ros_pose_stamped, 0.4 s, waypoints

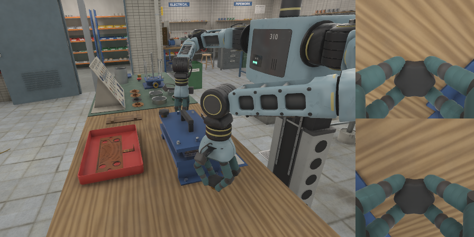R 363 -235 917, 0 0 -100, -44 -90 0, 17, tips 20 -17 129, 19 17 130, -19 17 130, -19 -18 130. L 408 250 919, 0 0 -100, 61 -80 0, 18, tips 19 17 129, 19 -17 129, -19 -18 129, -19 18 129. Base. Camera 600 641 1291, -22 -89 -41, -97 25 -3
right_pose: {position: {x: 0.3626, y: -0.2351, z: 0.9167}, orientation: {x: 0.974, y: -0.227, z: 0.001, w: 0.001}}
right_gripper: {position: 0.0174}
right_thumb: {thumb_x: 0.0196, thumb_y: -0.0168, thumb_z: 0.1291}
right_index: {index_x: 0.0186, index_y: 0.0169, index_z: 0.1297}
right_middle: {middle_x: -0.0186, middle_y: 0.0173, middle_z: 0.1297}
right_ring: {ring_x: -0.0186, ring_y: -0.0183, ring_z: 0.1299}
left_pose: {position: {x: 0.4083, y: 0.2501, z: 0.9186}, orientation: {x: -0.947, y: -0.320, z: -0.001, w: 0.001}}
left_gripper: {position: 0.0179}
left_thumb: {thumb_x: 0.0193, thumb_y: 0.0167, thumb_z: 0.1287}
left_index: {index_x: 0.0186, index_y: -0.0174, index_z: 0.1293}
left_middle: {middle_x: -0.0186, middle_y: -0.0179, middle_z: 0.1292}
left_ring: {ring_x: -0.0186, ring_y: 0.0178, ring_z: 0.1294}
base: {forward: 0.0000, left: 0.0000, turn_left: 0.000}

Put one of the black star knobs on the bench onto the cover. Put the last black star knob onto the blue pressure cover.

right_pose: {position: {x: 0.3623, y: -0.2349, z: 0.9907}, orientation: {x: 0.975, y: 0.220, z: 0.002, w: 0.000}}
right_gripper: {position: 0.0026}
right_thumb: {thumb_x: 0.0190, thumb_y: 0.0045, thumb_z: 0.1191}
right_index: {index_x: 0.0186, index_y: -0.0160, index_z: 0.1102}
right_middle: {middle_x: -0.0186, middle_y: -0.0161, middle_z: 0.1103}
right_ring: {ring_x: -0.0186, ring_y: 0.0155, ring_z: 0.1103}
left_pose: {position: {x: 0.4095, y: 0.2470, z: 1.0034}, orientation: {x: -0.725, y: -0.689, z: 0.001, w: 0.002}}
left_gripper: {position: 0.0032}
left_thumb: {thumb_x: 0.0190, thumb_y: -0.0017, thumb_z: 0.1208}
left_index: {index_x: 0.0186, index_y: 0.0135, index_z: 0.1123}
left_middle: {middle_x: -0.0186, middle_y: 0.0129, middle_z: 0.1123}
left_ring: {ring_x: -0.0186, ring_y: -0.0148, ring_z: 0.1115}
